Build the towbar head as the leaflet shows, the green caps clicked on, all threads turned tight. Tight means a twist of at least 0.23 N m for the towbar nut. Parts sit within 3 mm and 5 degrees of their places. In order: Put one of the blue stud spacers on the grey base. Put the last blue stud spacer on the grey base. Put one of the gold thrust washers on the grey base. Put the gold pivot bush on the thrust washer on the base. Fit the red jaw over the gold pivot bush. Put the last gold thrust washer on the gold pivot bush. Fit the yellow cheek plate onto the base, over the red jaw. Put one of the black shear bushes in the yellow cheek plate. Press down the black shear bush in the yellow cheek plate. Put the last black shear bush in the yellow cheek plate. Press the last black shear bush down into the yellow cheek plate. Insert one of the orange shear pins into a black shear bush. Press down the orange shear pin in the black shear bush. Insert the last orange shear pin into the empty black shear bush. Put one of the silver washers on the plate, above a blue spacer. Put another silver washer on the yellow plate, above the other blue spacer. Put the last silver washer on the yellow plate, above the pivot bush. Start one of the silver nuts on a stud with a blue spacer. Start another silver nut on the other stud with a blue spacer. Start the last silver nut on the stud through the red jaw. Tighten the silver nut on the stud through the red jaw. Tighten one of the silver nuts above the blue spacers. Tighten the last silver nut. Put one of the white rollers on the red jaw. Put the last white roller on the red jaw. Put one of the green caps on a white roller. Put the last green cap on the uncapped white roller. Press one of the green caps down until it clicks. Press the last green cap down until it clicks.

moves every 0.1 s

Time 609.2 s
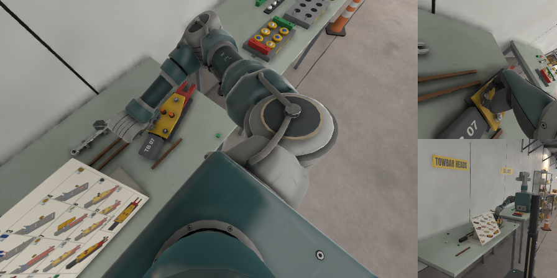C570 R444645323500600499508501600003t515534624i516561625m506545563r490542556l478541551e505571348 E451569

R499499499501556499500t503518494e452478485
R499499499501556499500e458474485
R499499500501556499500e468477487
R499499500501556499500e480490490
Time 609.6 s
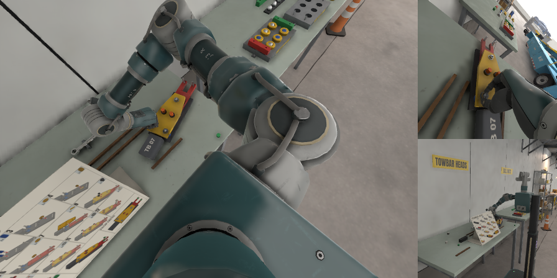C570 R444645323500600500578500563003t514535624i516562625m506545563r490543556l478542551e488562342 E451569

R500499500500557500500
R500499500500557500500
R500499500500556500500e508511503
R500499500501556500500
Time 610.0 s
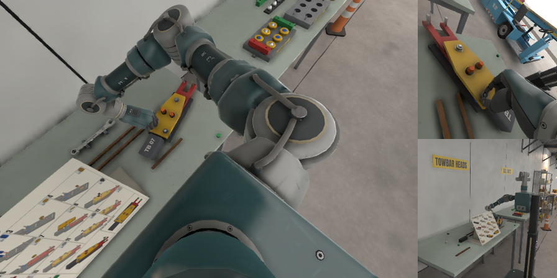C570 R443645323500600500599500488003t514535624i516562625m506545563r490543556l478542551e489565341 E451569

R501499500501556500500
R501499500500556500500
R501500499500556500500
R501500499500557500500
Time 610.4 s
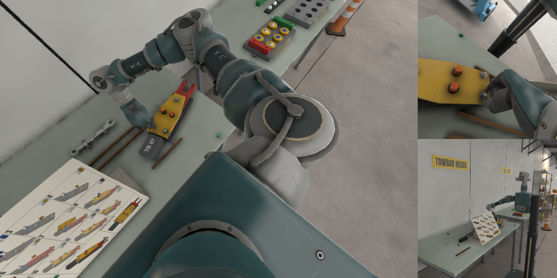C570 R443645323500600500560500420003t514535624i516562625m506545563r490543556l478542551e499569346 E451569

R501500499500557500500
R502500499500556500500
R502500499501556500500
R501500498501557500500t505517494
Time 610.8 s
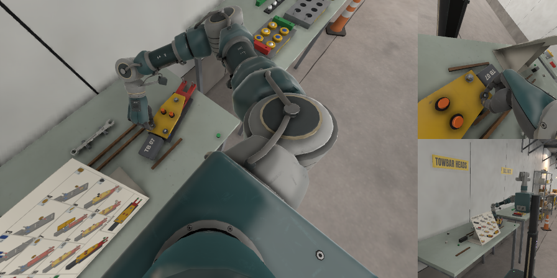C570 R444645323501600500484501401003t514535624i516562625m506545563r490543556l478542551e517570351 E451569

R501500498500550501500
R501500498500530501500
hold
hold
